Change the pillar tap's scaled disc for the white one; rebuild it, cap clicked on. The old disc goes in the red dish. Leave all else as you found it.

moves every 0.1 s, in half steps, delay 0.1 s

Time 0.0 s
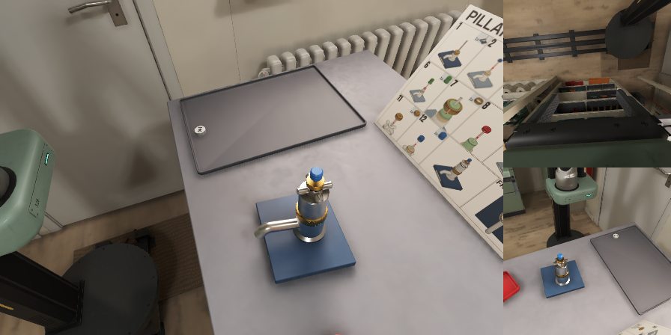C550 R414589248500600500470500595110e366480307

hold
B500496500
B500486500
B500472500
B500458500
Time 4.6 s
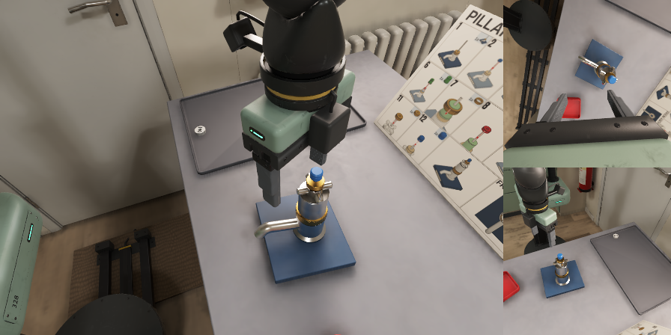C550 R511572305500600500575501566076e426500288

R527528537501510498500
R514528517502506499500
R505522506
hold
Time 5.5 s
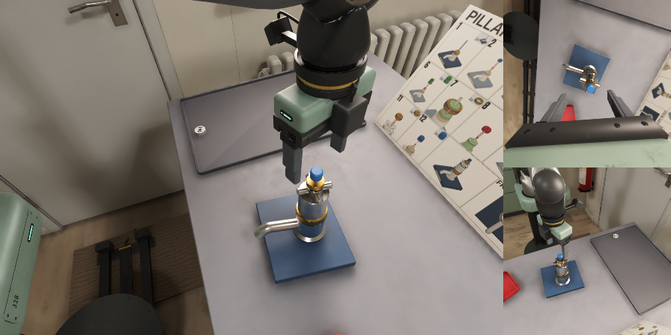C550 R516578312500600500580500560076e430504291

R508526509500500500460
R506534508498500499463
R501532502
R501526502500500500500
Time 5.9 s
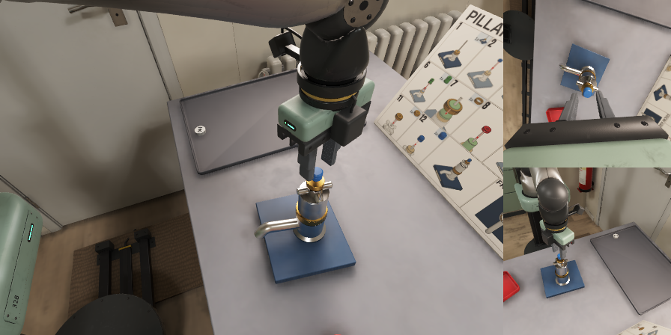C550 R517585314500600500580500560033e432507292

R500518500
R500508500
R500502500
R500502500500500500466
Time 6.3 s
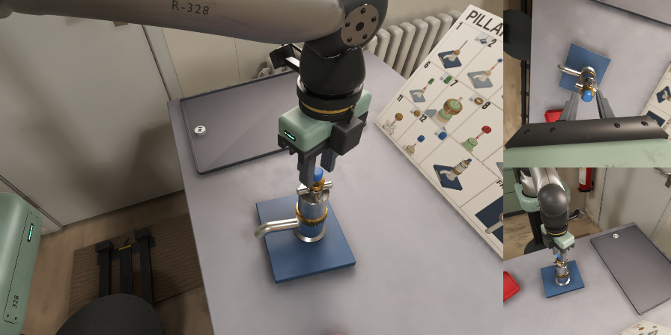C550 R518587314500600500580500560033e432507292

R500500500
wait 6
R499498502
hold
hold
R500492500
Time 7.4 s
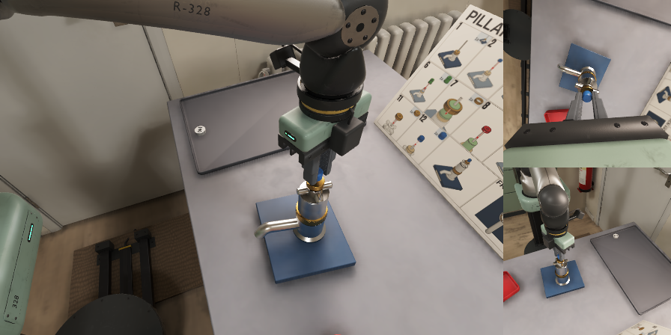C550 R518587314500600500580500560018e432507292

R500484500
R499470502
R497466503
R488458511
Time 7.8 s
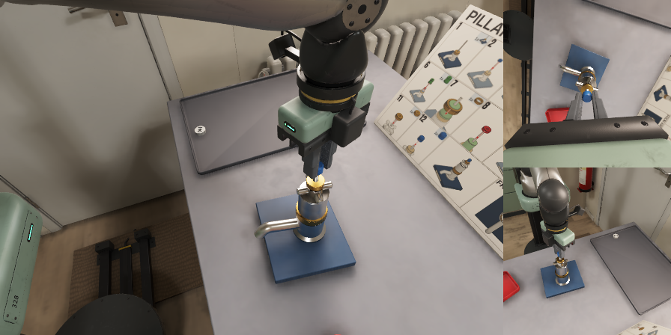C550 R517582314500600500580500560018e431506292

R476452526
R454474549
R439504566
R433524572
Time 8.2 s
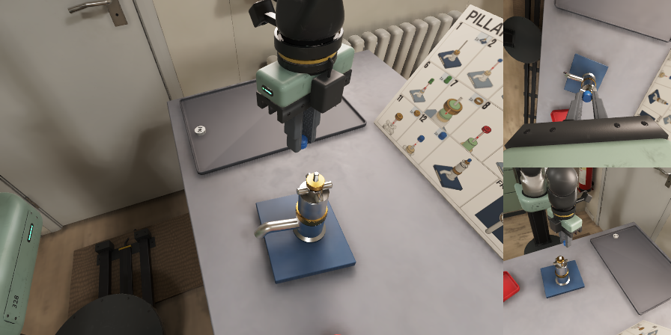C550 R508577324500600500580500560018e424500296

R435534573
R435542573
R436546571
R436548569
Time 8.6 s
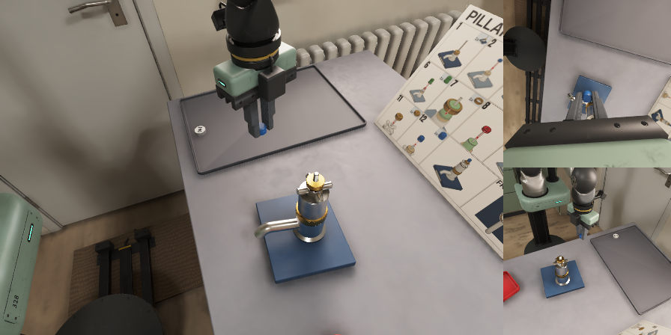C550 R494586340500600500580500560018e418496302

R436550569
R438550569e489500524
R438550569
R439552567
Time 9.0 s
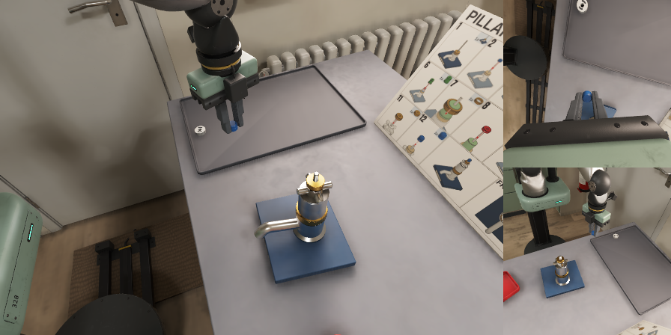C550 R480597355500600500580500560018e415497308

R437552567
R439550567
R439552566
R448560558
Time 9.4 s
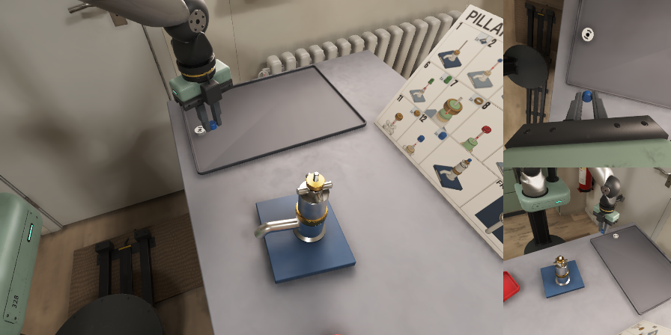C550 R466608370500600500580500560018e413499317

R459566546
R478566527
R491558510
R500540500
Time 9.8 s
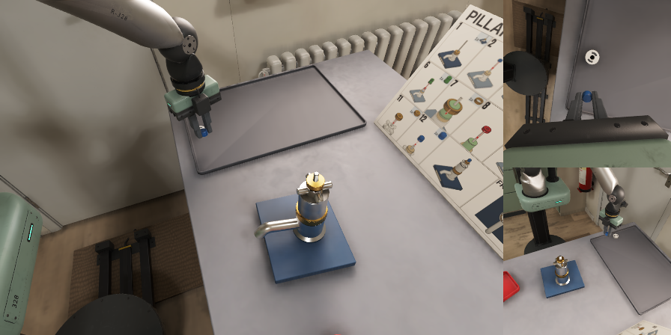C550 R460622376500600500580500560018e415505325

R500524500
R500510500
hold
hold
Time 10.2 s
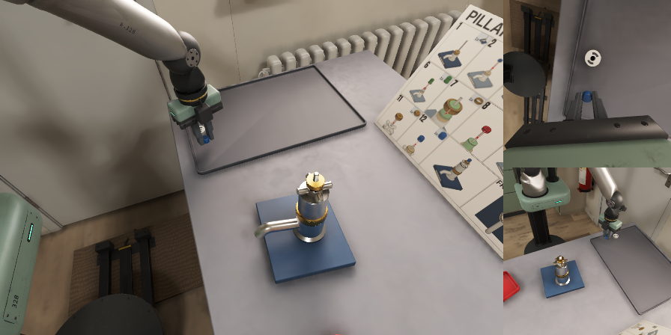C550 R460626376500600500580500560018e416507326

R500510500
R500520500
R500524500
R500522500
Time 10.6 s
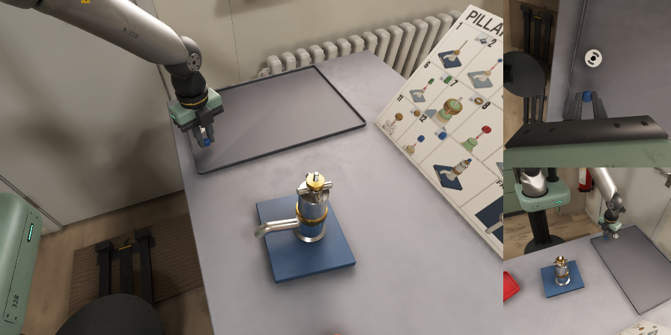C550 R460629376500600500580500560018e417509327

R500518500
R500512500
hold
hold
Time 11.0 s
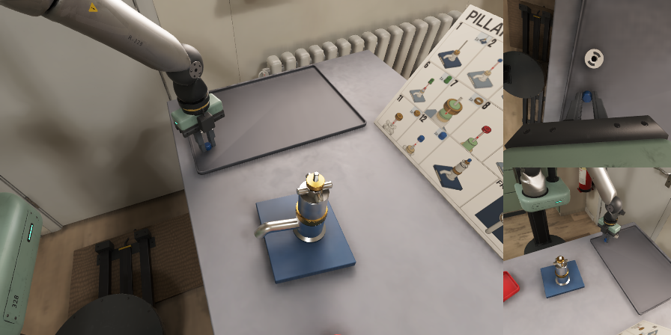C550 R460632376500600500580500560018e418510328

hold
R500500500500500500516
hold
hold
hold
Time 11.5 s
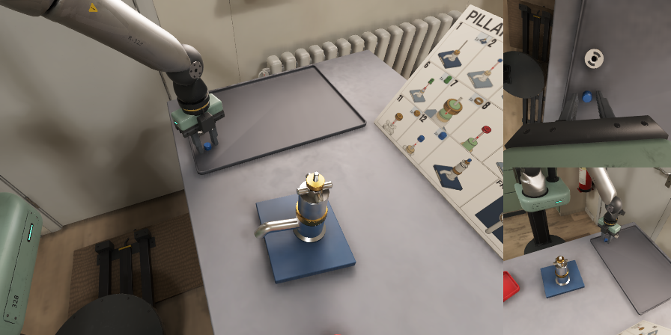C550 R460632376500600500580500560034e418510328

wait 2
R500486500
R500468500
R500442500
R504422495500504500500
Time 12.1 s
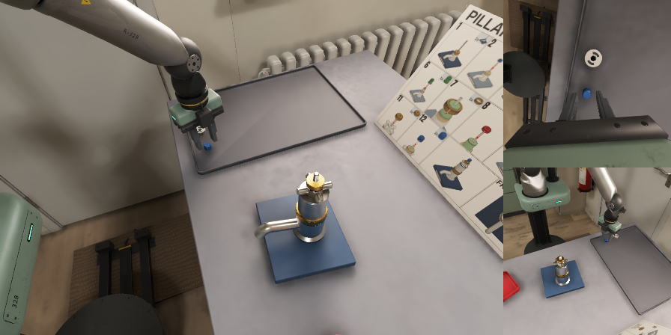C550 R461625376500600500580500560034e415506326

R521416479500516500500e484462462
R539422459500528500500
R552436442500538500500
R558444436500544500500
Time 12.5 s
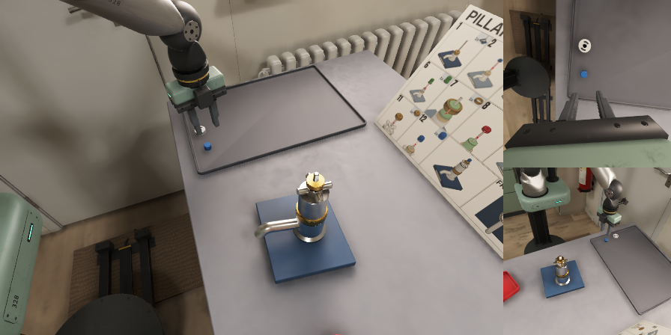C550 R468608368501600500590499544034e412499317

R562450431499546502500
R562452431499546502500
R561450433500546500500
R563450433500546500500
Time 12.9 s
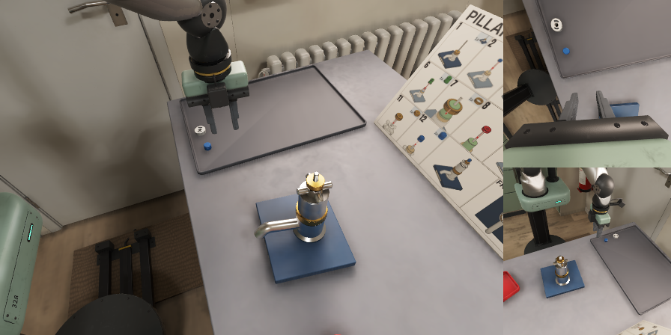C550 R481597353500600500600500510034e413496311

R564452429500546500500
R564454431500546500500
R562454431498546499500
R562456431498546499509
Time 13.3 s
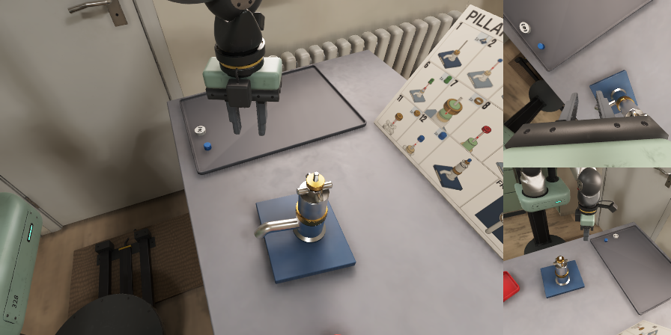C550 R496586338500600500597500474034e416497307

R565458427500548500500
R567462428500548500500
R566476430500548500500
R561488434500546500500
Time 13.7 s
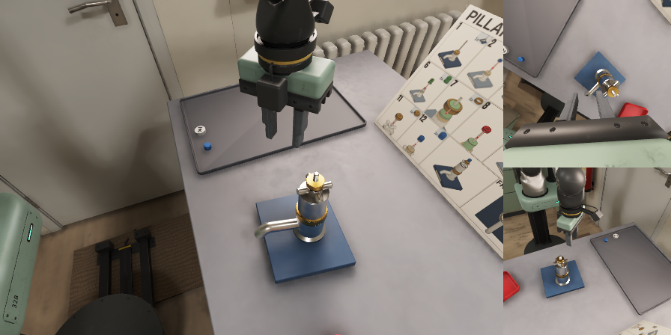C550 R510578322500600500581501441034e423502303

R547510447498534499500
R530528467499522498500
R515530484501512498500
R506522493
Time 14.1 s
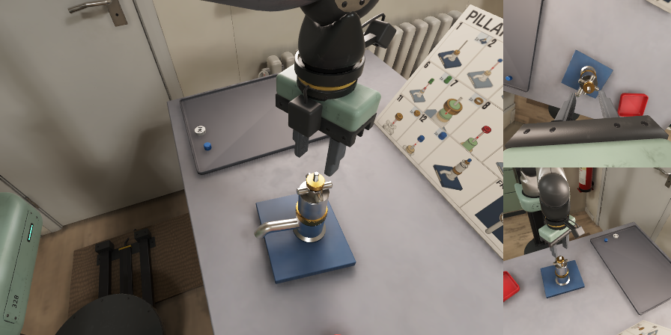C550 R517582314500600500568500427043e429507302

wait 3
R500500500
hold
hold
R500514500
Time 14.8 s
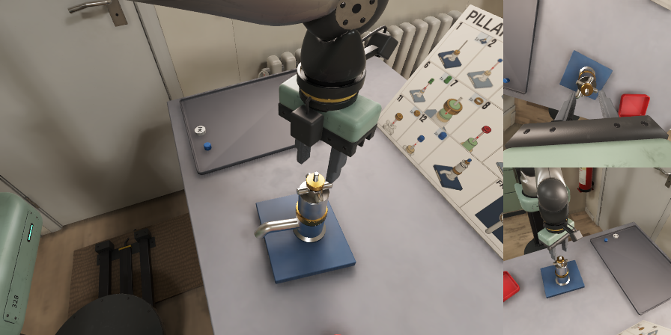C550 R518583314500600500568500427043e429507302

R500528500
R499536502
R499534502
R500526500
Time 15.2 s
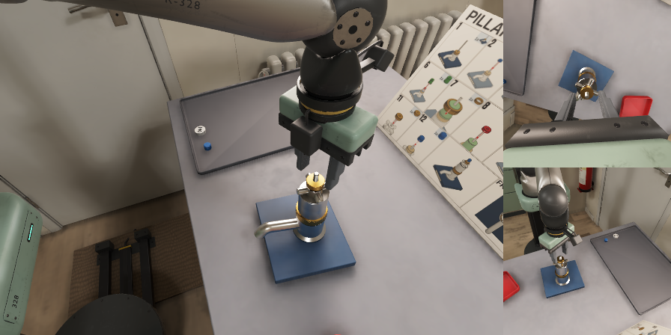C550 R518589314500600500568500427043e431508303

R500518500e506504495
Re504502493
hold
R501500498
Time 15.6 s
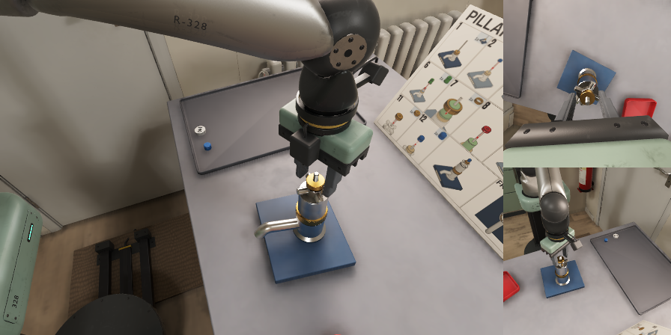C550 R518593314500600500568500427043e431509302

R501500498500500500460
R500500500500500500460
R500500500500500500473
hold
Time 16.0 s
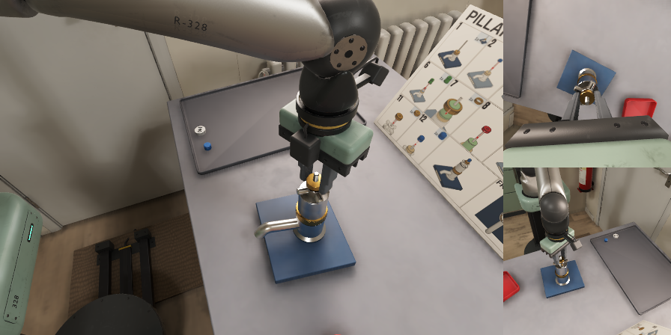C550 R518593314500600500568500427027e431509302

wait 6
R500502500
hold
hold
R500502500500478500500
R500502500500452500500
R500502500500424500500
R500502500498404499500
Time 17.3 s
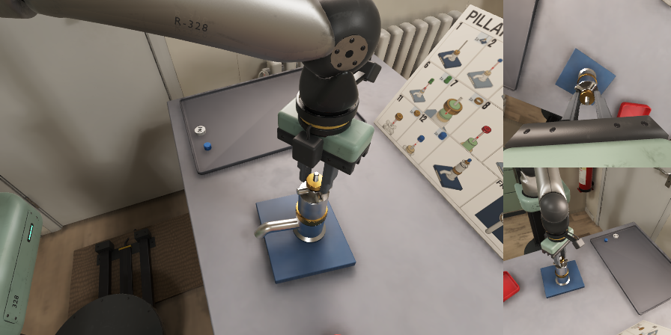C550 R518593314500600500584500445027e432509300

R500502500500394500500
R500502500500394500500
R500502500500394500500
R500502500500392500500
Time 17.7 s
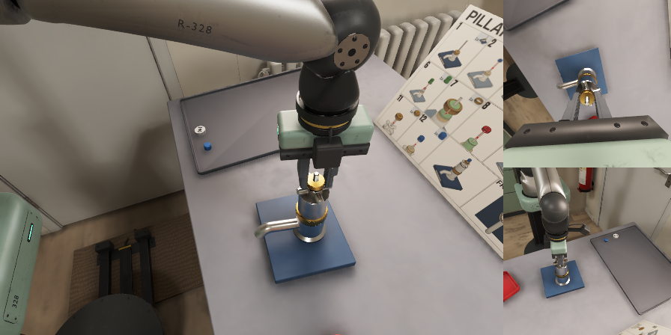C550 R518593314500600500598500521027e433508295

R500502500500392500500
R500502500500394500500
R500502500500394500500
R500502500500392500500e509504469
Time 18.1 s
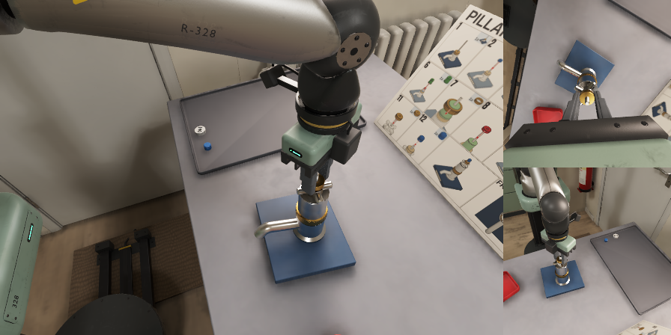C550 R517592314500600500551500586027e434509290

R500502500500394500500
R500502500500394500500
R500502500500394500500
R500502500500394500500
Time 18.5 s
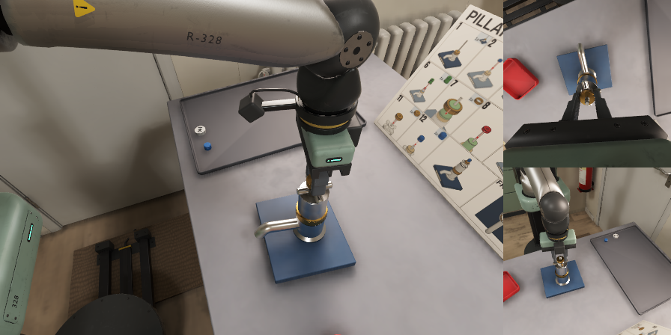C550 R517592314500600500473500596027e435510284

R500502500500394500500
R500502500500394500500
R500502500500392500500
R500502500500392500500
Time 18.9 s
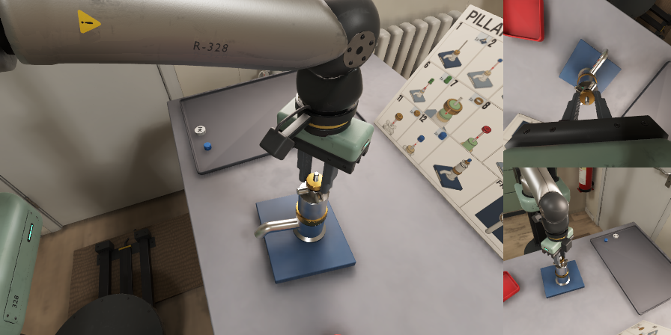C550 R517592314500600500411500546027e437511279

R500502500500394500500e510514472
R499502502500394500500
R499502502500394500500
R499502502500394500500
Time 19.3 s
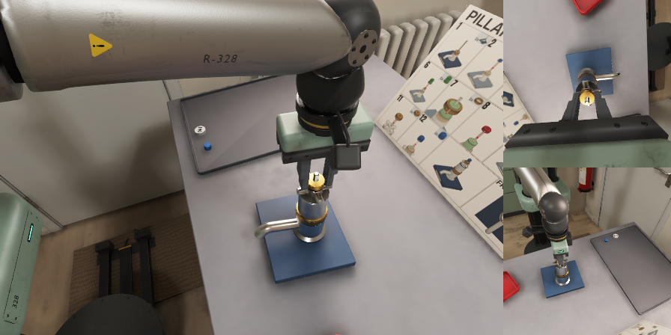C550 R518592314500600500406500467027e439514274

R500502500500394500500
R500502500500396500500
R500502500500416500500
R500502500500440500500
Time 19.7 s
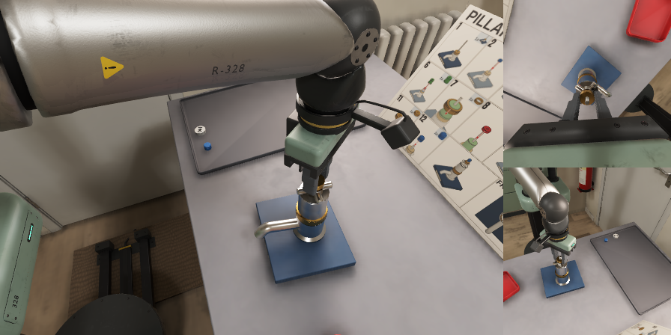C550 R518592314500600500456500410027e440516270

R500502500500468500500
hold
hold
R500502500500500500512
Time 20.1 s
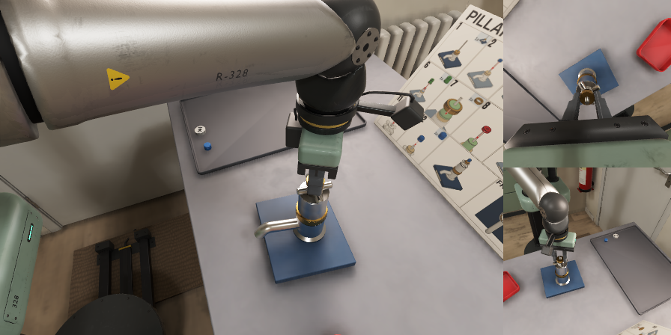C550 R518592314500600500475500403027e441517269

hold
hold
hold
R500500500500504500500
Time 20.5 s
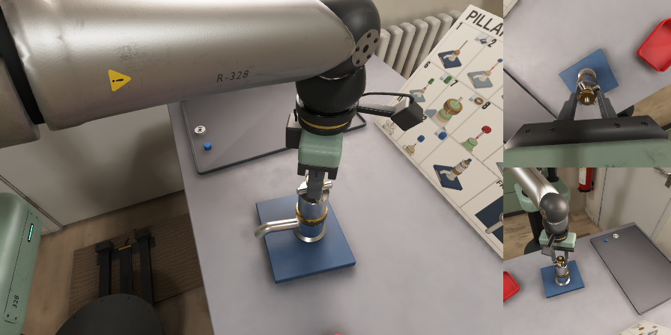C550 R518593314500600500475500403039e441517269

R500500500500524500500
R499500502500546500500e499498504
R499500502500574500500
R500500500500596500500
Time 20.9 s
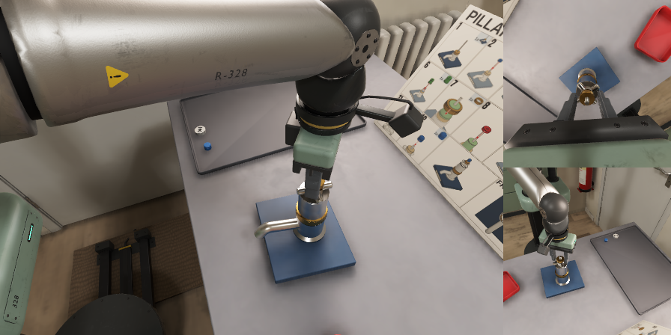C550 R517593314500600500452500412039e440516270

R500498500500604500500
R500498500500606500500
R500500500500606500500
R500500500500606500500
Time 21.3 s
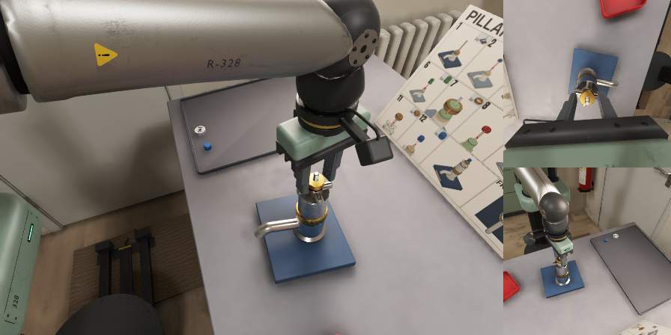C550 R518593314500600500404500473039e438513276

R500500500500606500500
R500500500500606500500
R500500500500606500500e495494517
R500500500500606500500
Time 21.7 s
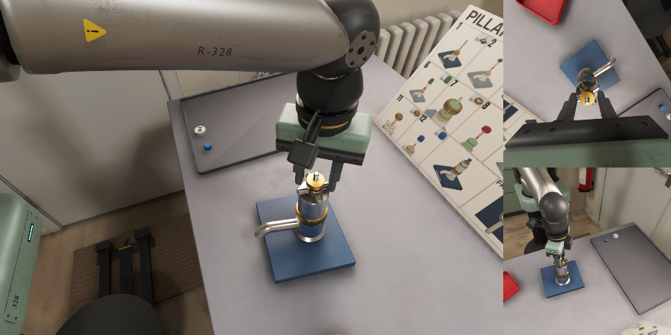C550 R518592314500600500414500552039e436511281

R500500500500606500500
R499500502500606500500
R500500500500606500500
R500500500500606500500
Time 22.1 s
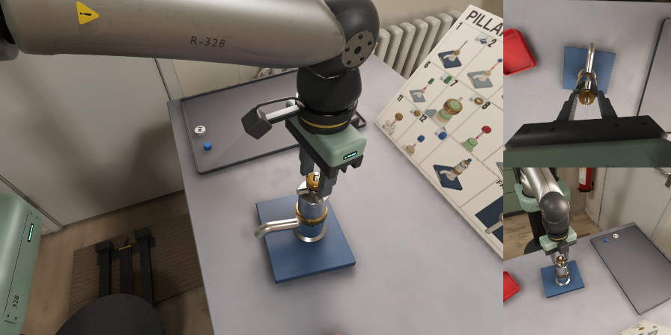C550 R518593314500600500479500598039e435509286

R500500500500606500500
R500500500500606500500
R500500500500606500500
R500500500500606500500
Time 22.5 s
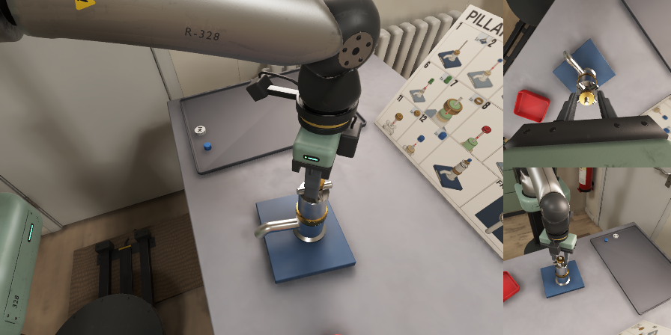C550 R518593314500600500556500583039e434509292

R500500500500606500500
R500500500500606500500e496498515
R500500500500606500500
R501500498500606500500
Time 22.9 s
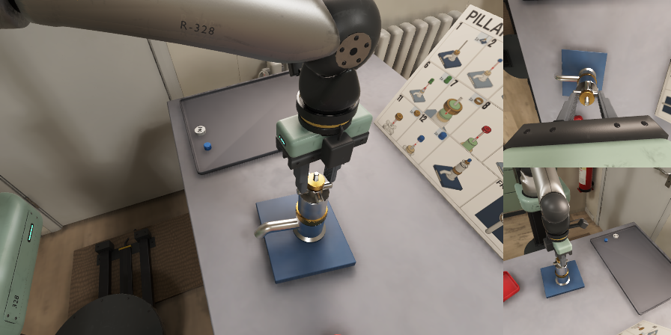C550 R518592314500600500599500516039e433509296

R500500500500608500500
R500500500500604500500
R500502500500584500500
R500500500500558500500
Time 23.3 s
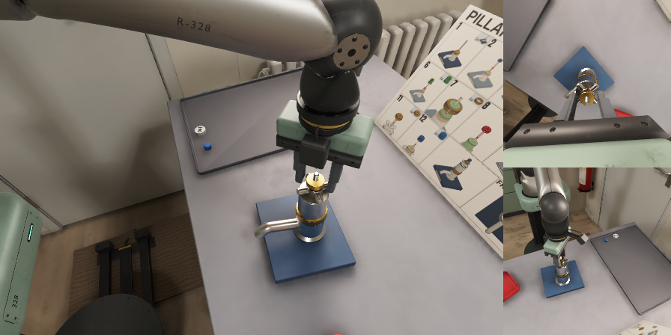C550 R518592314500600500581501441039e432509301

R500500500500530500500
R500500500498510499500
hold
hold
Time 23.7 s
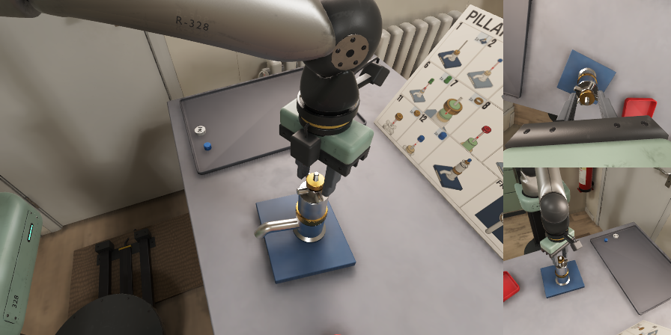C550 R518593314500600500567500426039e431509302

R500500500500500500461
hold
hold
hold
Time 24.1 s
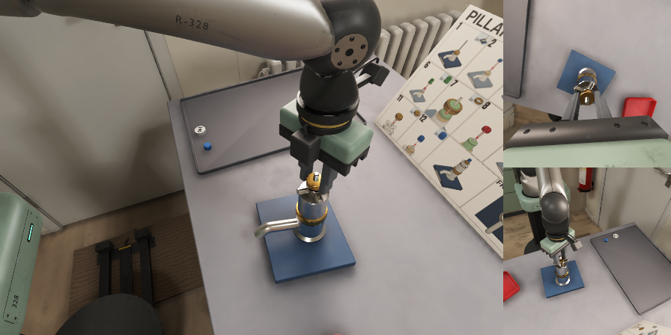C550 R518593314500600500567500426027e431509302

R500500500500496500500
R500500500500476500500
R500500500500452500500
R500500500500426500500
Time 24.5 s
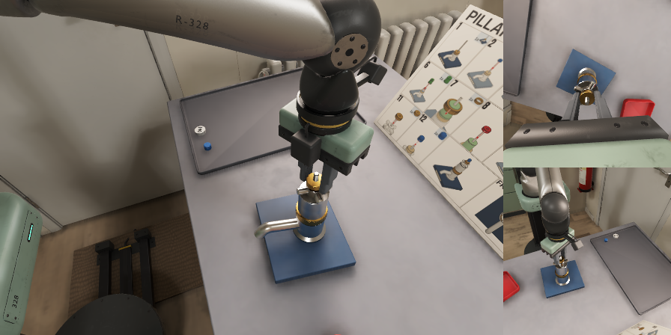C550 R518593314500600500576500435027e432509301

R500500500500404500500
R500500500502396501500
R500500500502394501500
R500500500500394500500
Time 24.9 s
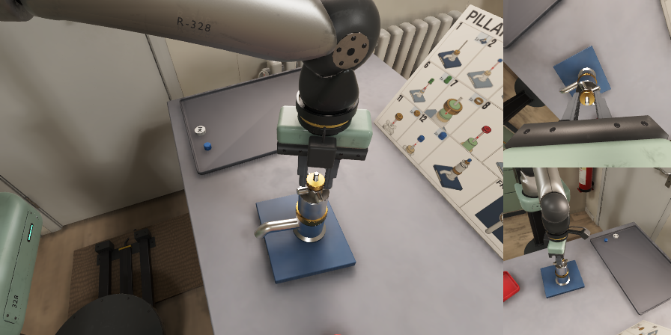C550 R518592314500600500600500502027e432508296

R500500500500394500500
R500500500500394500500e507502469
R500500500500394500500
R500500500500394500500
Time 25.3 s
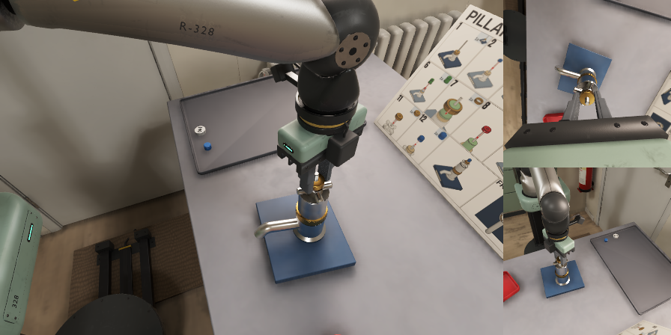C550 R517592314500600500568500574027e434509290

R500500500500394500500
R500500500500392500500
R502500501499392502500
R502500501499394502500
